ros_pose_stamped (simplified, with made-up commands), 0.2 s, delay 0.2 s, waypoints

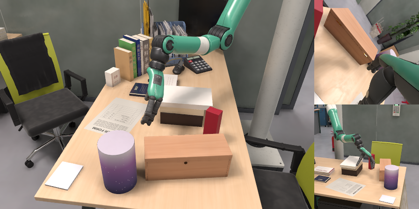R 550 524 876, 39 -9 -92, -13 98 -15, 119, tips 21 -14 152, 30 129 154, 6 130 155. Camera 430 1356 1452, 8 -83 -55, -100 -10 0
pose: {position: {x: 0.5503, y: 0.5241, z: 0.8764}, orientation: {x: -0.078, y: 0.976, z: -0.063, w: 0.193}}
gripper: {position: 0.1190}
thumb: {thumb_x: 0.0214, thumb_y: -0.0139, thumb_z: 0.1518}
index: {index_x: 0.0302, index_y: 0.1292, index_z: 0.1538}
middle: {middle_x: 0.0056, middle_y: 0.1301, middle_z: 0.1547}

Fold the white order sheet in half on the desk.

pose: {position: {x: 0.6257, y: 0.4711, z: 0.8364}, orientation: {x: 0.016, y: 0.987, z: -0.039, w: 0.157}}
thumb: {thumb_x: 0.0211, thumb_y: -0.0141, thumb_z: 0.1522}
index: {index_x: 0.0301, index_y: 0.1294, index_z: 0.1537}
middle: {middle_x: 0.0057, middle_y: 0.1305, middle_z: 0.1546}
